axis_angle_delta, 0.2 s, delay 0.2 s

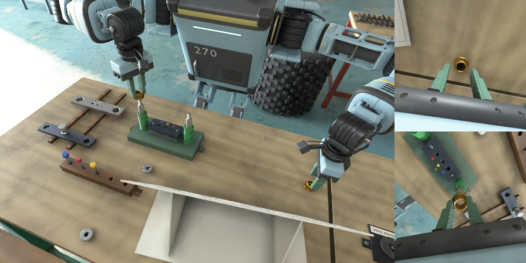R 430 -169 185, 0 0 -100, 93 -38 0, 25. L 445 424 45, 0 0 -100, -100 -1 0, 42. Base. Camera 931 205 617, -67 -22 -71, -35 94 4

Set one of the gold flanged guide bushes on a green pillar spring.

right position: -0.1 0.0 -2.1; gripper: 1.7
left position: 0.0 0.0 0.0
base: 0.0 0.0 0.0
